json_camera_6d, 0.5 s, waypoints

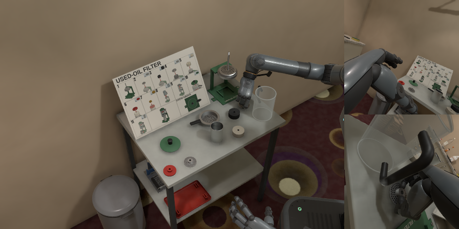R 347 -49 1766, -16 68 71, -28 66 -70, 7, tips 18 29 107, 25 61 109, 6 45 63, -14 43 56. L 262 300 1168, -6 -46 89, 95 26 20, 96, tips 17 13 122, 29 -106 123, 6 -107 125, -18 -107 121. Base. Camera 1978, -6 -70 -71
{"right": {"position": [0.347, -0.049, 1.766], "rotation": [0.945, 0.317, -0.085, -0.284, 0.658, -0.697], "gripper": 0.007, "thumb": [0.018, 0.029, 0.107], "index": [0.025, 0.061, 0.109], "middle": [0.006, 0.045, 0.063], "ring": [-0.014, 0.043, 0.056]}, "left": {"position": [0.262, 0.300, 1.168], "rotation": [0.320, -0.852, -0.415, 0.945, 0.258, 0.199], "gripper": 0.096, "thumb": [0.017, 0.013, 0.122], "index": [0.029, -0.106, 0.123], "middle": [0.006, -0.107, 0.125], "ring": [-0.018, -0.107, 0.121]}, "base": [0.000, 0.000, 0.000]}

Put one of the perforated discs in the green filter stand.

{"right": {"position": [0.347, -0.049, 1.766], "rotation": [0.945, 0.317, -0.085, -0.284, 0.659, -0.697], "gripper": 0.012, "thumb": [0.017, 0.026, 0.108], "index": [0.025, 0.064, 0.109], "middle": [0.006, 0.044, 0.064], "ring": [-0.013, 0.042, 0.056]}, "left": {"position": [0.262, 0.300, 1.169], "rotation": [0.320, -0.852, -0.415, 0.945, 0.258, 0.199], "gripper": 0.096, "thumb": [0.017, 0.013, 0.122], "index": [0.029, -0.106, 0.124], "middle": [0.006, -0.107, 0.125], "ring": [-0.018, -0.107, 0.121]}, "base": [0.000, 0.000, 0.000]}
